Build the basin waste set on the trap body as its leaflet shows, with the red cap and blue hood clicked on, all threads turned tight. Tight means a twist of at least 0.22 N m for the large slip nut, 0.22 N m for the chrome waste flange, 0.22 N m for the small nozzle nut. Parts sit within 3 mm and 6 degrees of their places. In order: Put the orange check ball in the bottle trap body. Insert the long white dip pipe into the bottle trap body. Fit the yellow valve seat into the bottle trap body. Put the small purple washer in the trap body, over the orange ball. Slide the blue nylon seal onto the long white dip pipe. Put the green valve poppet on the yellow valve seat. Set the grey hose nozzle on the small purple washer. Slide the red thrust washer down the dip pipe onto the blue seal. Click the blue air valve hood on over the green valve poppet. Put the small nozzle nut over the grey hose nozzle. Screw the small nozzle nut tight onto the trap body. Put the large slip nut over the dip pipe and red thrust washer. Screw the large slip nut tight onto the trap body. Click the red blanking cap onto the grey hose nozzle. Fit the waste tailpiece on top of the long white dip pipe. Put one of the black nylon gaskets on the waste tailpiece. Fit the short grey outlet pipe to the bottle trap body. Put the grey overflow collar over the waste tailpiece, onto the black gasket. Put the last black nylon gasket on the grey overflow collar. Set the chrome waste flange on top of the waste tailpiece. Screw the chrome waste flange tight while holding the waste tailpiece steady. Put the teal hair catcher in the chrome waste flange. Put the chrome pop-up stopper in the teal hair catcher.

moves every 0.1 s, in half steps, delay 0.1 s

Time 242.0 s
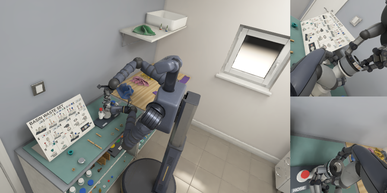C535 R452717550500600500459500591051t515513624i524579626m506580626r490543555l478542550e507653592 L454733549427509568568500573036t515478624i524427625m506427625r490457556l478458551e503744458

R502500499500474500500t500498500i500502500m500502500e514486516
R500500500500448500500t500497500i500503500m500503500
R501498502500424500500t500495500i500505500m500505500r500499501l500500501
R503500501500408500500t500494500i500506500m500506500r500498504l500498504
R503500501498402501500t500496500l501497504e567502569
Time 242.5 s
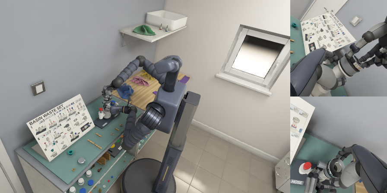C535 R452717549500600501417500557063t515508624i524585626m506586626r490542557l478541552e515651602 L454733549427509568568500573036t515479624i524427625m506427625r490457556l478458551e503744458

R501500502497400499500r500498506l500499503
R501498502500402500500r500500504l500500502
R501500502498406501500r500500504l500500502e552502538
R498498501498416501500r500500502
R498496501498426501500t500501500r500500502l500500502e525500517
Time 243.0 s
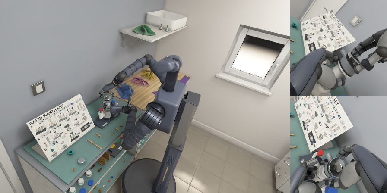C535 R453717550501600501404501472067t515506624i524587626m506588626r490541564l478540556e529652615 L454733549427509568568500573036t515478624i524427625m506427625r490457556l478458551e503744458

R498498501498432501500r500500502
R498500501498432501500l500500502
R498500501498432501500r500499501e497566508
R499500503500428500500e485592500
R501502502500416500500l501500501
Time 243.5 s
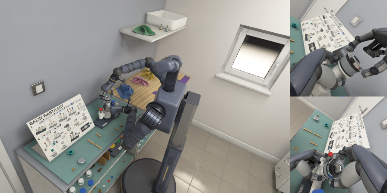C535 R452717550500600500441500419066t515506624i524587626m506588626r490540566l478540558e529664616 L454733549427509568568500573036t514478624i524427625m506427625r490457556l478458551e503743458

R500502500500406500500
R499500498500402500500
R498500496500400500500l500499501
R497500499500400500500e426504430
R498500501503400501500t500506500i500495500m500494500e426482424
